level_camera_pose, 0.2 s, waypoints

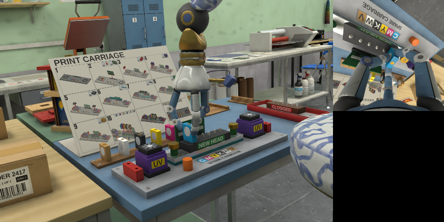R 43 232 746, -7 100 -5, -82 -8 -56, 21, tips 0 -4 144, 23 13 146, -22 12 145. Base. Camera 304, -2 24 97, 100 8 0
R511558436493600495418492444021t500500500i500500500m500500500 B500500500

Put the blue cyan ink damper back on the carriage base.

R511560436493600495418492444006t500513492i475489487m525490487
